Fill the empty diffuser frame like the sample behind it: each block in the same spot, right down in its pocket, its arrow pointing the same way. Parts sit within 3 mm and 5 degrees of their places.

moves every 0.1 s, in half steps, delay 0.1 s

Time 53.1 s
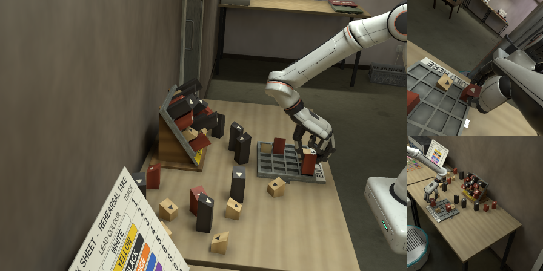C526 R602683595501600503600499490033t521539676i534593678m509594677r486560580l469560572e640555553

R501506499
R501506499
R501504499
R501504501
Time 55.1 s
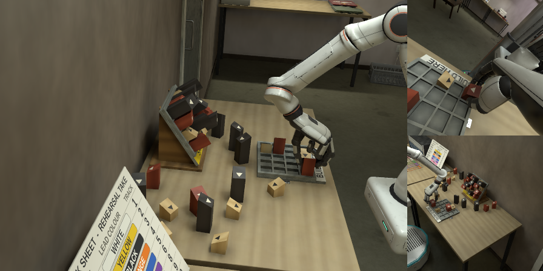C526 R602688595501600503600499490039t521536677i534596678m509596678r486560580l469560572e638557554

R501456499t500489500i500511500m500511500r500499502l501496504
R500442497t500489500i500512500m500511500r500498508l500499506
R493442490500496500500l501497506
R473458465500484500500m500503500l501499508
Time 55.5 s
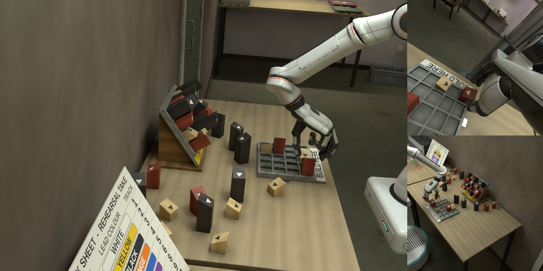C526 R602678594501600503600499491061t521525677i534608678m509608678r486558585l469557577e642554551

R453474440500474500500r500500503
R439488423500468500500r500500503
R435496418500466500500r500500503l500500502
R435500415497464500500r499500503
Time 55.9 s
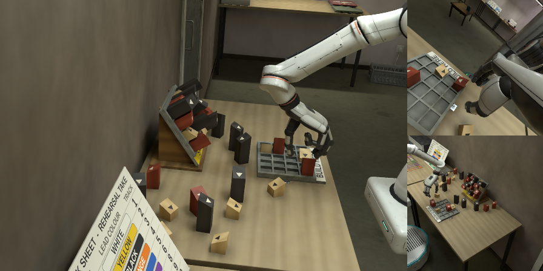C526 R593673583500600503600499507065t521523677i534610678m509609678r486558590l470555583e643553545

R435502415497464500500r499500503
R434502417499464501500
R435504418497466503500
R435506415496464501500
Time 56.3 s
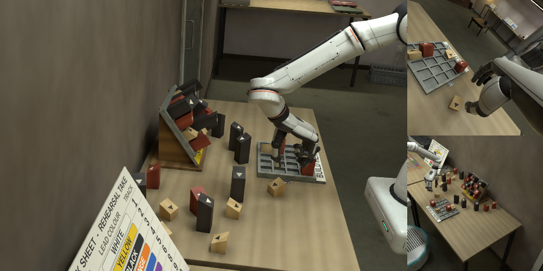C526 R577673562500600504593498537065t521523677i534610678m509609678r485557593l469555585e637555538

R434506417496464501500
R434506417497464503500
R437506420497464503500
R435508418497464503500
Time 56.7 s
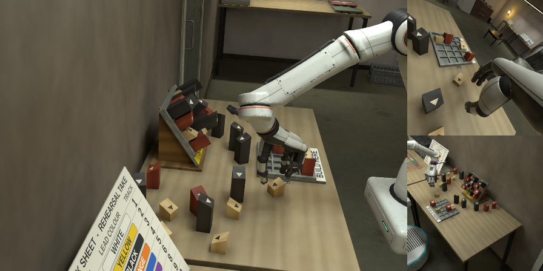C526 R565675546500600503582498558065t521523677i534610678m509609678r485558593l469555585e630559531

R434508417497464503500
R434510417497464503500
R435510418497464503500
R435510418497464503500
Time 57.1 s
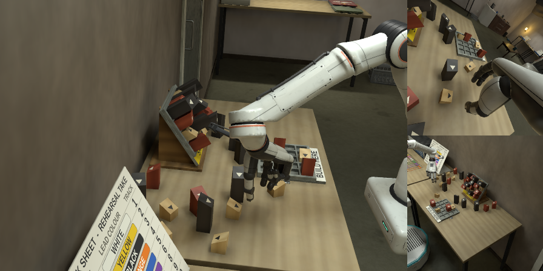C526 R551677527500600502564498577065t521523677i534610678m509609678r485558593l469555585e622564522

R435512418497464503500
R434514420497464503500
R435514421497466503500
R439516423497466503500
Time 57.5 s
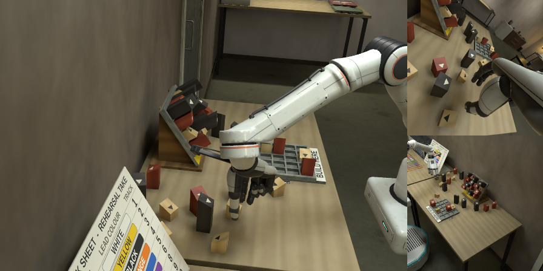C526 R535680507500600501538499592065t521523677i534610678m509609678r485558593l469555585e615572512

R445518431499468501500
R458518452499478501500
R476516474497488503500
R490508490
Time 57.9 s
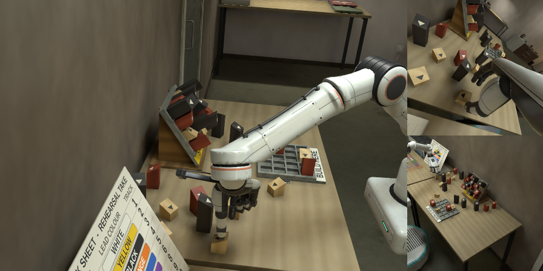C526 R525684494501600501520498598065t521523677i534610678m509609678r485558593l469555585e610582504

R499500499
hold
R500498503499498501500
hold
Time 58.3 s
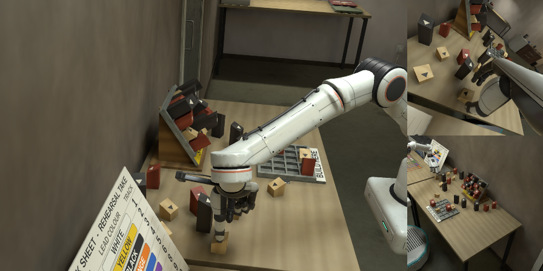C526 R524685493500600500519500598065t521523677i534610678m509609678r485558593l469555585e609583503

hold
hold
hold
hold
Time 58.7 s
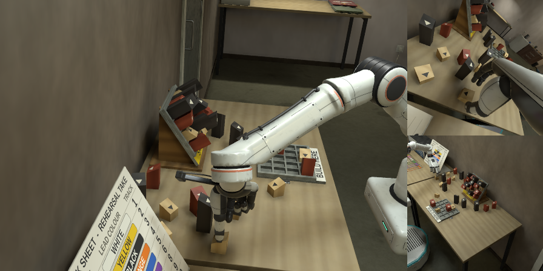C526 R524685493500600500518500598065t521523677i534610678m509609678r485558593l469555585e610583503

R503498503
hold
hold
hold
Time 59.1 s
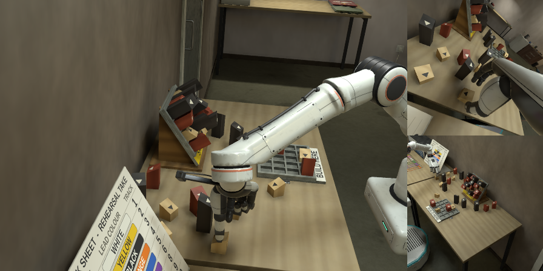C526 R524685493500600500518500598065t521523677i534610678m509609678r485558593l469555585e610582503

R503508503500502500500t500505500i500495500m500495500
R503522503500504500500
R501536504t500505500i500495500m500495500
R500542503t500504500i500495500m500495500
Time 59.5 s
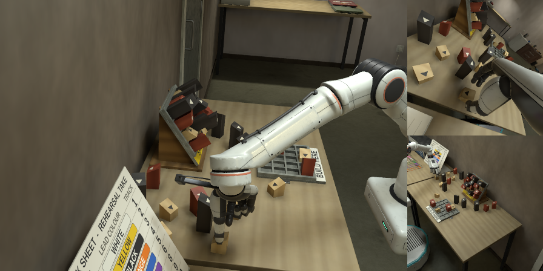C526 R524687493500600500519500598058t521527677i534606678m509605678r485558593l469555585e609584503

R503536503t500504500i500495500m500495500
R503522500t500504500i500495500m500495500
R503508500t500504500i500495500m500495500
Rt500504500i500495500m500495500
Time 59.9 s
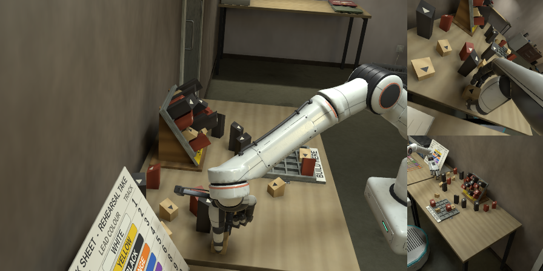C526 R524695493500600500520500598046t521532677i534599678m509599678r485558593l469555585e607587502

Rt500505500i500495500m500495500
Rt500505500i500495500m500495500
Rt500501500i500495500m500495500
Rt501507498i499497499m500497499
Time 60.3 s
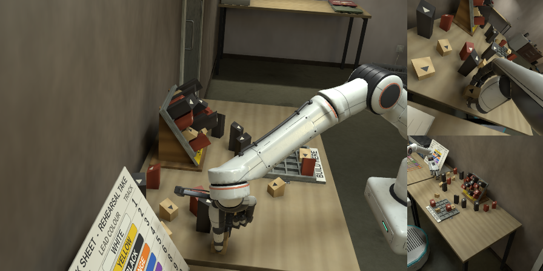C526 R524696493500600500520500598038t521535677i534594678m509594678r485558593l469555585e607587502

Rt502522494i499491497m499492496r500500497l501501497
Rt503536489i498486495m499487494r500500496l501501496
R503494503t503537488i498483494m499484493r500500496
R503474503i497482494m499483493r500500496l501501496
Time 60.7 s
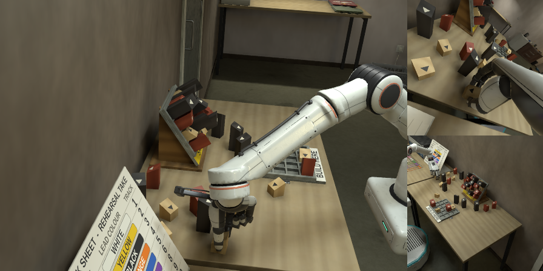C526 R524696493500600500520500598034t521538676i534593678m509593677r486558590l470556581e607587502

R501450504r500501496
R497422508500498500500t504536488i498482495r500501496l501501497
R495402515500494500500r500501496l500501497
R489394526500490500500
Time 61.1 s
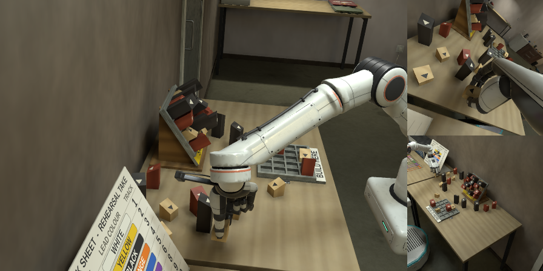C526 R523683494500600500518500598034t521538676i533593678m508593677r486558586l470558578e609583504

R483396538500484500500r500501496l500501497
R477404551500478500500
R474410560500474500500r500501497l500501497
R472420570500470500500
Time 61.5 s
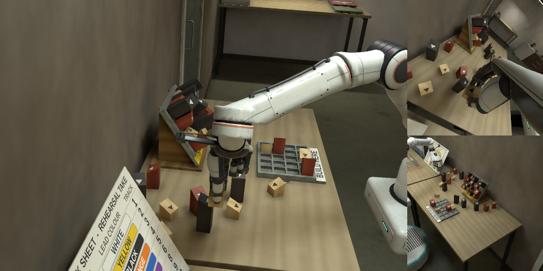C526 R519661503500600499504501600034t521538676i534593678m508593677r486559581l469559574e615574509

R469430578501466501500r499502498
R469440584501464501500
R471448584501464501500
R474458584501464501500
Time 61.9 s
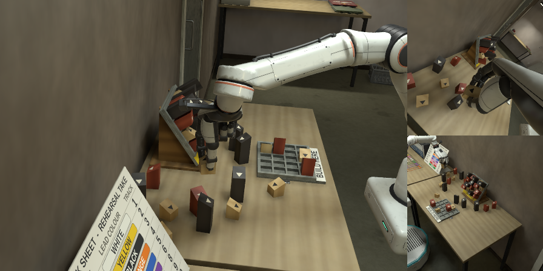C526 R511647519501600499478501598033t521538676i534593678m508593677r485561580l469559572e621566518

R477464587503462503500
R483472587501462504500
R488478587500462503500
R492484586500464503500
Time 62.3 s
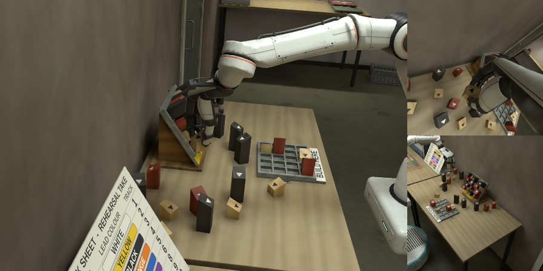C526 R506641538501600500451500587033t521538676i534593678m508593677r485561579l469559572e627560527

R495490586500464503500
R504494586500462503500
R512500590500462503500
R521506590500462503500
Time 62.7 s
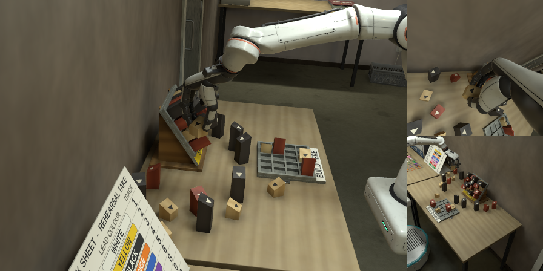C526 R505639556501600500428501570033t521538676i534593678m508593677r485561579l469559572e633557535

R529512590500464503500
R543518591500464503500
R553524587500466503500
R563528580500468503500
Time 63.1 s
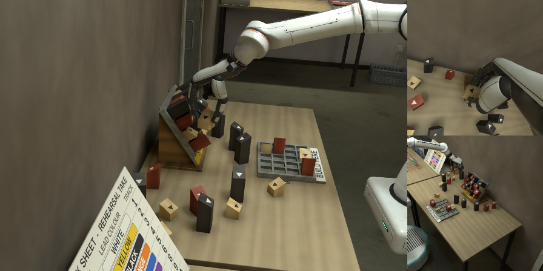C526 R512642576501600501412501547033t521538676i534593678m508593677r485561579l469559572e641554542

R571534573500472503500
R580538565499476501500
R587540559499478501500
R591542552500482500500
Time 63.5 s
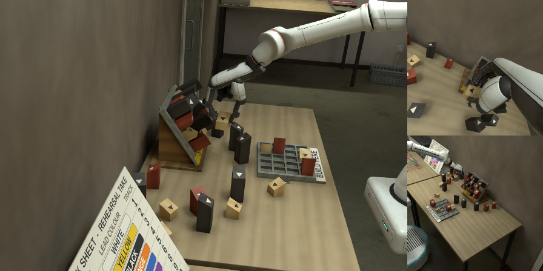C526 R527650592500600501404500528033t521538676i534593678m508593677r485561579l469559572e649551546

R593544547500484500500
R593546539499486499500
R595548532500488497500
R595550526500490497500
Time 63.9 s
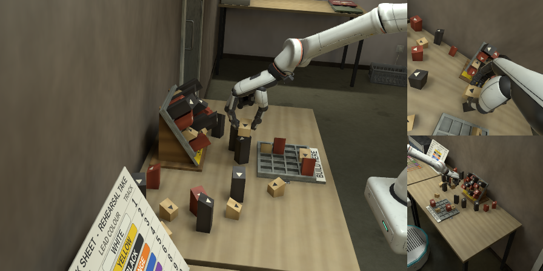C526 R544658601499600501402499517034t521538676i534593678m508593677r485561579l469559572e656550547

R595554523500492497500
R594558522500494497500
R591562519500496497500
R583566516499496499500
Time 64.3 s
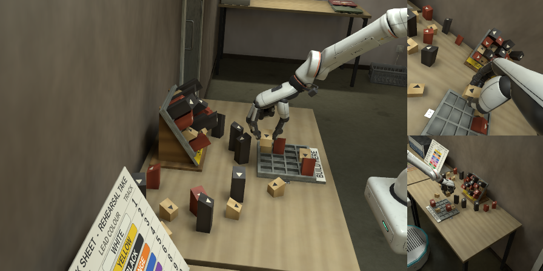C526 R567672607499600501401499511034t521538676i534593678m508593677r485561579l469559572e661549547

R570568511
R546558506500498497500
R523542501
R507522499
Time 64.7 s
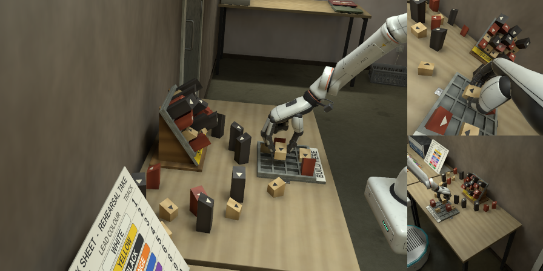C526 R579684610499600500400499510034t521538676i534593678m508593677r485561579l469559572e660550551

hold
hold
hold
R500498500
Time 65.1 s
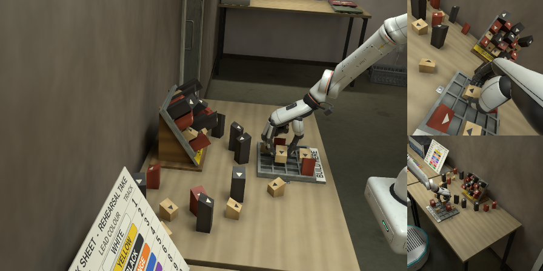C526 R580687610500600500400500509034t521538676i534593678m508593677r485561579l469559572e659550553

hold
hold
hold
R500500497
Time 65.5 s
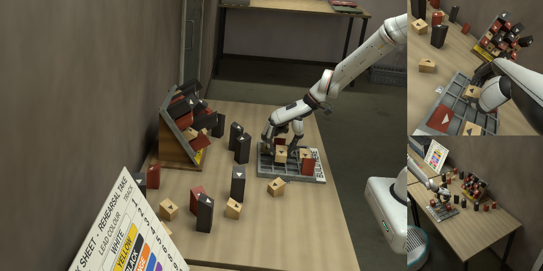C526 R580687610500600500400500509034t521538676i534593678m508593677r485561579l469559572e659550553

hold
R500500497
hold
hold
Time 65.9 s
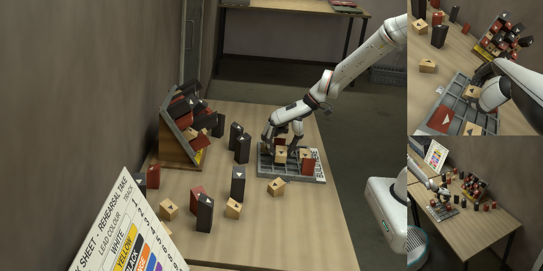C526 R580687609500600500400500509034t521538676i534593678m508593677r485561579l469559572e659550553

hold
R500506500499500501500
R500514500496498501500
R500516500
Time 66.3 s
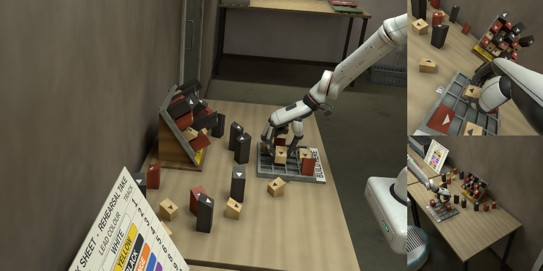C526 R580687609500600500400500509034t521538676i534593678m508593677r485561579l469559572e659550553

R499510499
R499506499
R500506500
R500506500
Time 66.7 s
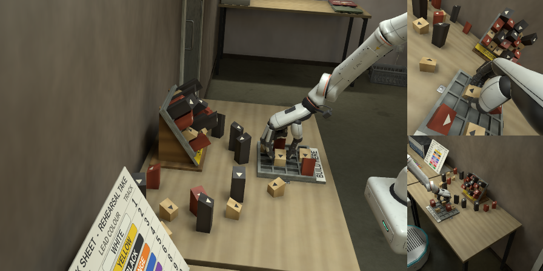C526 R580691609500600498400500508033t521538676i534593678m508593677r485561579l469559572e657551556

R501506499
R501506499
R501506499
R501508499
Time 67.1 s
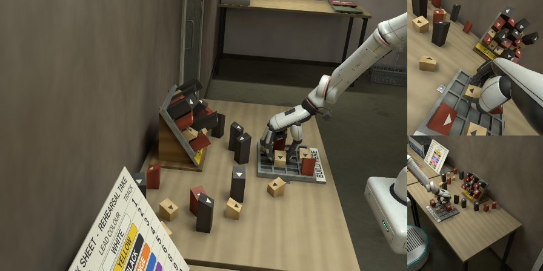C526 R580692609500600498400500508034t521538676i534593678m508593677r485561579l469559572e656552557

R500508500
R500510500
R500510500
R501510499
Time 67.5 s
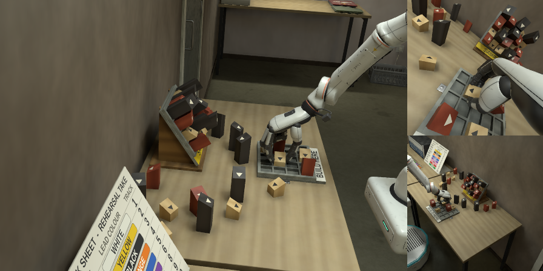C526 R580693609500600498400500508033t521538676i534593678m508593677r485561579l469559572e656552558

R501508499
hold
hold
R500502500t502521495i499490498m500491497
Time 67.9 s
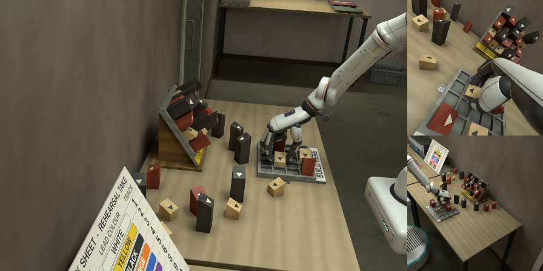C526 R580693609500600498400500508033t521538676i534593678m508593677r485561579l469559572e656552558

R501504499t500502500i500499500m500499500
R501504499t500499500i500501500m500501500
Rt500499500i500502500m500501500
R501500499t500499500i500502500m500502500
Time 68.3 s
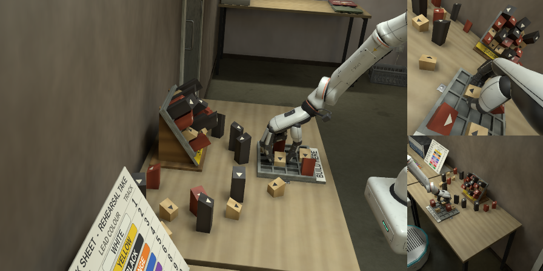C526 R580693609500600498400500508037t521536677i534594678m509594677r485561579l469559572e656552558

R503492500t500498500i500502500m500502500
R503474500t500493500i500508500m500508500r500498503l500499502
R500452497t500488500i500513500m500513500r501495505l501497507
R490428490501498499500m500512500r500498509l501498505
